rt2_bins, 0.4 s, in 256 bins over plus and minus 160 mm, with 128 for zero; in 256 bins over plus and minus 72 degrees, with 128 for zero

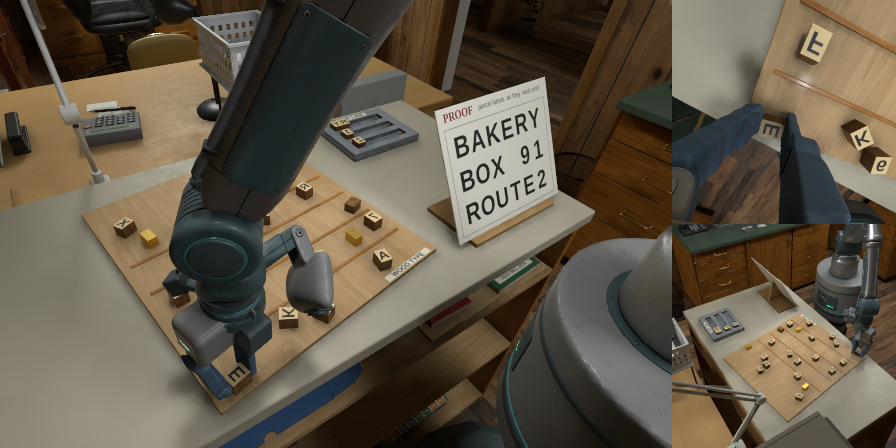R 407 366 29, 7 0 -100, 6 -100 0, 27. Base. Camera 140 489 514, 51 -55 -66, -72 -70 3

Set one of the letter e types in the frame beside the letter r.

0 129 127 142 128 128 128 203 128 128 128
